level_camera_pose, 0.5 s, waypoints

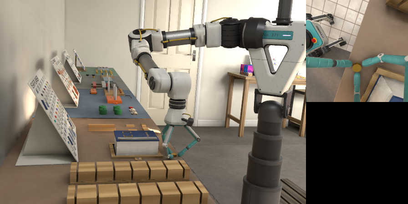R 100 442 1133, 0 100 0, -100 0 -2, 27, tips 0 -19 167, 17 10 168, -17 10 168. Base. Camera 1222, 1 19 98, 100 -6 0
R525611533500600500400500498027t500500500i500500500m500500500 B500500500

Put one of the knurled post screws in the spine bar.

R525611533500600500400500498010t500508501i492495500m508496500
